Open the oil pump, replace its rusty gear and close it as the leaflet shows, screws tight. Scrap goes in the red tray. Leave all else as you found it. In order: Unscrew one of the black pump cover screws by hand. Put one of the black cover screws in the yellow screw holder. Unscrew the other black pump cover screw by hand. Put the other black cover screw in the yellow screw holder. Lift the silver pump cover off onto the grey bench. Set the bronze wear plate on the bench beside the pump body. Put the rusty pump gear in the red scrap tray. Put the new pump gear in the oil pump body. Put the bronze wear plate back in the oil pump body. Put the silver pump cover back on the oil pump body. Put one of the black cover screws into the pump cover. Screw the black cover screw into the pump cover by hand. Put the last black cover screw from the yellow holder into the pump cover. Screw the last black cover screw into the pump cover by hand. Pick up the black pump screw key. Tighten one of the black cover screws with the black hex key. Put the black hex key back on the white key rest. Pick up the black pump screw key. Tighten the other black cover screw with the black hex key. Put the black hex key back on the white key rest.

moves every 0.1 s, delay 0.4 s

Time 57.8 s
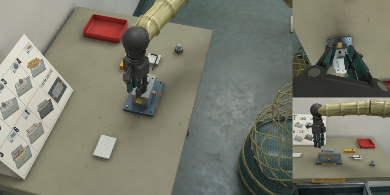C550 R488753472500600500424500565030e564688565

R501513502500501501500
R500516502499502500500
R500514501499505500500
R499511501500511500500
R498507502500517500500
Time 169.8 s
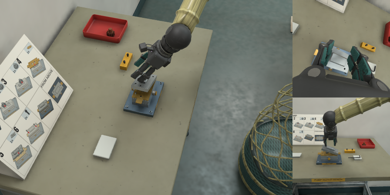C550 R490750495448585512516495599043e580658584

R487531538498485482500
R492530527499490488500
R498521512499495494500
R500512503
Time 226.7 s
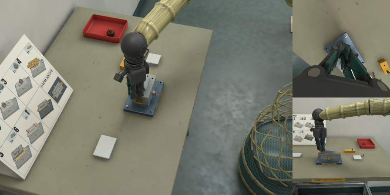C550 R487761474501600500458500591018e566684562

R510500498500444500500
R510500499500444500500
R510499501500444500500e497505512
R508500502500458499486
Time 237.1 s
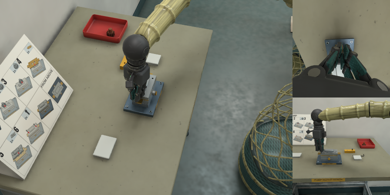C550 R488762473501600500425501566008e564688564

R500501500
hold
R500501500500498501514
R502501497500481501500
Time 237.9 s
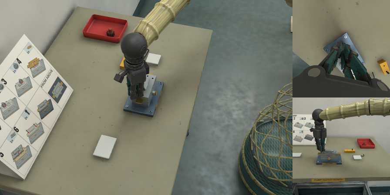C550 R487762474500600500457500590018e566684562

R510500497500444500500e497505508
R510499500500444500500
R510499503501444499500
R506500502501465499486
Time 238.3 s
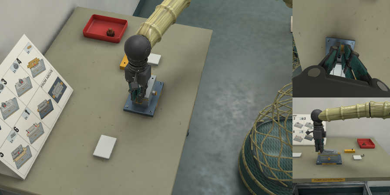C550 R490762472500600500405500533014e564689565

R498501499500510500500
R493500497500544500500
R491500499500555500500
R490500500500557500500
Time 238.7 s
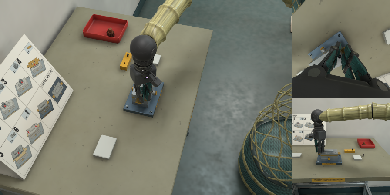C550 R494762472500600501411500454014e562691569

R491500503500557501500e505490490
R492500505500556501500e506487493
R493500507500556501500
R495500507501549501513
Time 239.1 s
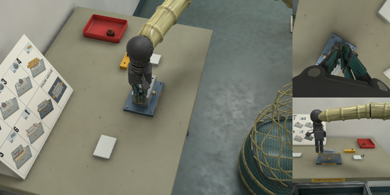C550 R491762471501600501401501512009e563690566

R499500502501510501500
R504500495501467501503
R506500494501447500500
R508500495501444500500
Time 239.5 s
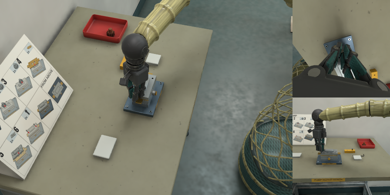C550 R487762473501600499443501582009e565686563

R510500496500443500500e497506508
R511500498500444500500
R511500500500444499500
R509500503500445499486
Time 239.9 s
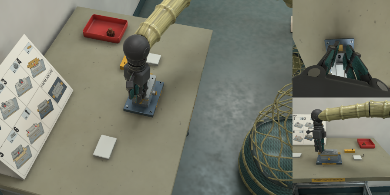C550 R489762472500600500412500548022e564688564

R504500502500473500500
R498500499500519500500
R493500497500548499500
R491500499500556500500
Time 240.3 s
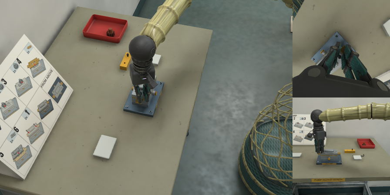C550 R493762472500600500406500466011e563691568

R490500501500558500500e505490487
R491500503500557501500
R492500505501557501500
R493500507501557501500
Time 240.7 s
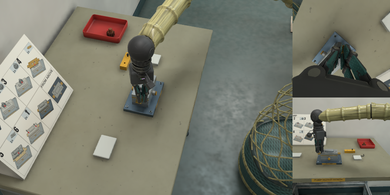C550 R492762471501600500400501495008e562691568

R495500506501543501514
R500500500501500501500
R504501495500462500503
R507500494500446500500e497506504
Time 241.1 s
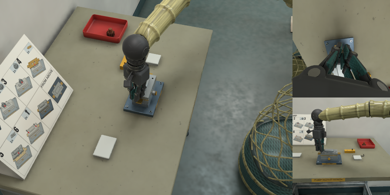C550 R488762473501600500431501572008e564688564

R509500495500444500500
R510500496500443500500
R510500498500444500500
R510500501500444500500
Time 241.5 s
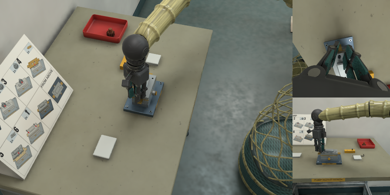C550 R488762473501600500422501562018e564688564

R510499503500447500486
R503500501500482500500
R495500498500527500500
R492500498500551499500e504491485
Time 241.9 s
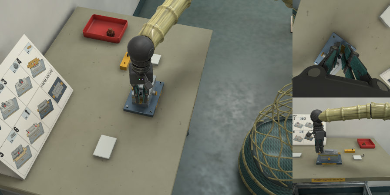C550 R492762471500600500402500482014e563691567

R490500499500556500500
R491500502500557500500
R491500504500557500500
R492500506501557501500
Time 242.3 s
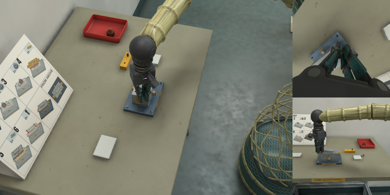C550 R493762471500600500402500479009e562692569

R493500507501557501500
R495500507501545501500
R498501504501523501500
R499500501500507501500
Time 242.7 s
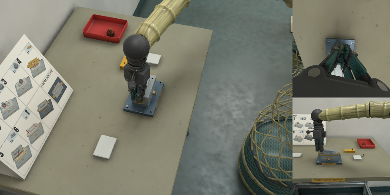C550 R489762472501600499419501559008e564689564

R499500500500501500500
hold
hold
R502500497500476501513e499501500
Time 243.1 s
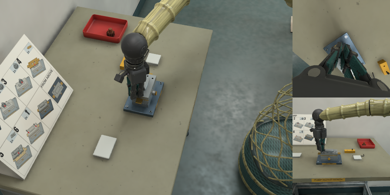C550 R487762474500600500460500592009e565685563

R505500493500453500505
R508500493500445500500
R509500494500444500500
R509500496500444500500
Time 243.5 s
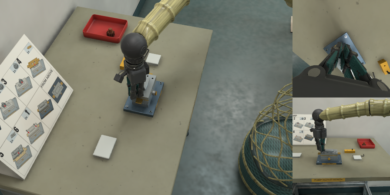C550 R487762474501600500456500590009e565685563

R510500498500444500500
R510499501500444500500
R510499503500444499486e497505512
R505500501500473499500
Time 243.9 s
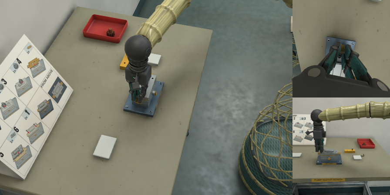C550 R490762472500600500404500528014e564689565

R497501498500519500500
R493500497500548500500
R491500499500556500500
R491501501500557500500
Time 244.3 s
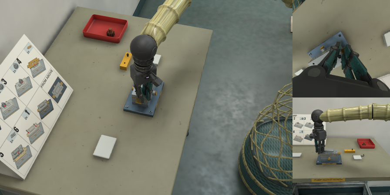C550 R494762472500600500413500451011e562692570

R491501503500558500500
R492500505500557501500
R493500507500557501500e506486494
R494500507500549501500
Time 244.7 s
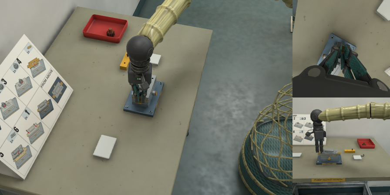C550 R491762471500600500401500516009e563690567

R497500504501528501500
R499500501501510501500
hold
R500500500500500500500
